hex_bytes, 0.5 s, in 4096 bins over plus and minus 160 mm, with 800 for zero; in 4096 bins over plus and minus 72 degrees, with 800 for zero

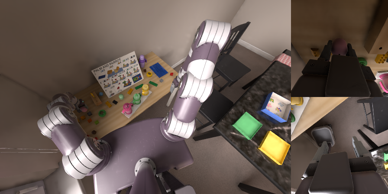R 241 688 429, 0 100 0, 95 0 32, 80. L -554 891 346, 1 100 0, 88 -1 47, 48. Base. Camera 937, 0 89 46, 100 0 0

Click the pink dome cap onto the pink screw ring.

80080180180080080024D5F2C4D54C800800800987800800800
